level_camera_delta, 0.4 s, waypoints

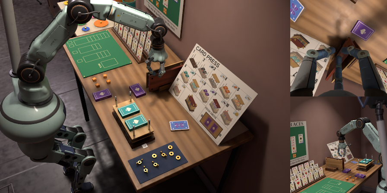R 65 926 1094, 3 100 -9, -44 9 90, 19, tips 0 -19 145, 15 9 145, -15 9 145. Base. Camera 1079, 0 71 71, 100 0 0

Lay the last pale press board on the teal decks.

R543504599498499497506t500498501i503502502m498502502 B500500500
